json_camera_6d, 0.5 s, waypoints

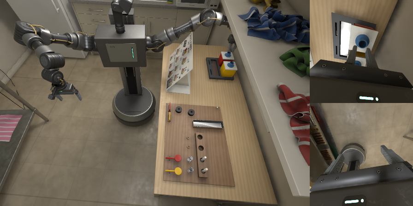R -532 -28 954, -2 55 84, -100 2 -4, 110. L 616 -432 1223, -2 55 84, 100 7 -2, 26. Base. Camera 949, 2 -55 -84
{"right": {"position": [-0.532, -0.028, 0.954], "rotation": [0.033, 0.838, -0.545, -0.999, 0.016, -0.036], "gripper": 0.110}, "left": {"position": [0.616, -0.432, 1.223], "rotation": [0.068, -0.834, 0.547, 0.997, 0.068, -0.021], "gripper": 0.026}, "base": [0.000, 0.000, 0.000]}

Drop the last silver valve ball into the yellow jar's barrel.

{"right": {"position": [-0.532, -0.028, 0.954], "rotation": [0.033, 0.838, -0.545, -0.999, 0.017, -0.035], "gripper": 0.110}, "left": {"position": [0.554, -0.273, 1.138], "rotation": [0.361, -0.777, 0.516, 0.932, 0.311, -0.184], "gripper": 0.034}, "base": [0.000, 0.000, 0.000]}
